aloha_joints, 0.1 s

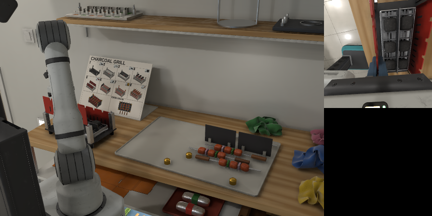R joints -57 19 103 0 57 -39, 331 419 1027, 0 0 -100, 99 10 0, 3. Torso joints 480. Base. Camera -457 -775 1638, 71 57 -42, 61 -79 -3
[-0.997, 0.330, 1.806, -0.002, 1.003, -0.675, 0.03, 0.480, 0.000, 0.000, 0.000]

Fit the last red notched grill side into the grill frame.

[-0.997, 0.336, 1.811, -0.002, 0.992, -0.675, 0.00, 0.480, 0.000, 0.000, 0.000]
